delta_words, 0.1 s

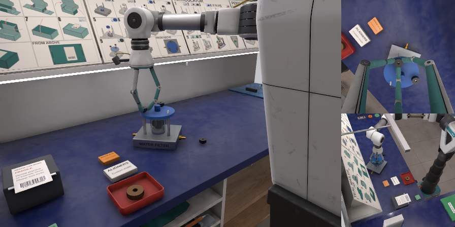R -100 265 784, 0 100 0, 38 0 93, 21, tips 0 -17 198, 16 9 198, -13 9 199. Base. Camera 408, -1 35 94, 100 2 0

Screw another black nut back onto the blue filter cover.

R left 1 down 1 cw 38 close 15t500511497i482492493m515492494 B500500500
